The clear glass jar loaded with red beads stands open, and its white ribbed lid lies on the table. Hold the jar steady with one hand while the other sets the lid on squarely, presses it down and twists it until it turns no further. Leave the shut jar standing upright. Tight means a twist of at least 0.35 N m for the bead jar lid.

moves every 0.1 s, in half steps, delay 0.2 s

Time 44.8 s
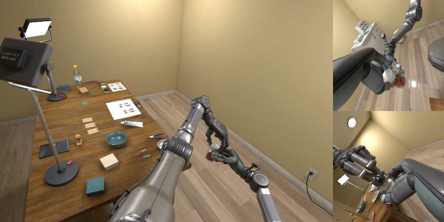C531 R577665424404500529529500596053t517518649i525589649m505589648r485588645l467584630e614670298 L575654423502600496415504553035t501471645i529421648m510414650r488449566l474450560e517616370

Rt501495499i500512499m500514500r500509500l501514500
Rt501498500i500508500m500507501 Lt511468491i497514496m498519493
Rt501500500i500501500m500501500l500505500
Rt500499500i500499500m500498500r500503500l500503500 L497496495
Rt500496500i500502500m500502500r500506500l500504500 L482494501500498500500t509467490
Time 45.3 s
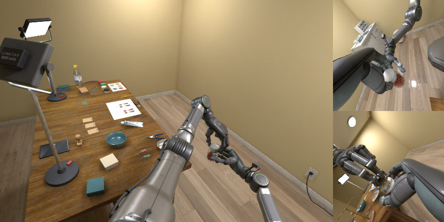C531 R576665423404500528528500596073t518511648i525601649m505603649r485598645l467600630e614670298 L575654424502600496416504554037t510473647i530420649m509416649r488449566l474450560e517615370

Rt500492500i500507500m500507500r500509500l500508499 L460492509500494500500
Rt500490500i500510500m500510500r500510500l500509498 L437476522502488500500
Rt500489500i500511500m500511500r500510500l500510497 L422460531502482502500
Rr500507500 L412432538502474502500t507466489i497516495
L408410541502468502500
